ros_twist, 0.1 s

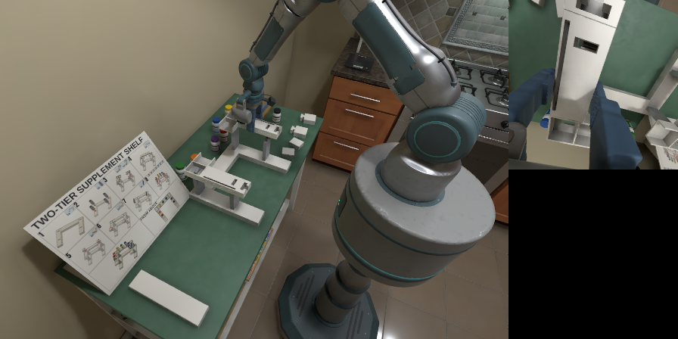R 583 -157 185, 1 -1 -100, -3 100 -1, 57. Base. Camera 205 615 844, 29 -63 -72, -89 -45 4

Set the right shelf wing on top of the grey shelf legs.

twist: {linear: {x: -0.009, y: 0.010, z: -0.028}, angular: {x: 0.00, y: 0.00, z: 0.00}}
gripper: {position: 0.047}
cmd_vel: {linear: {x: 0.000, y: 0.000}, angular: {z: 0.00}}
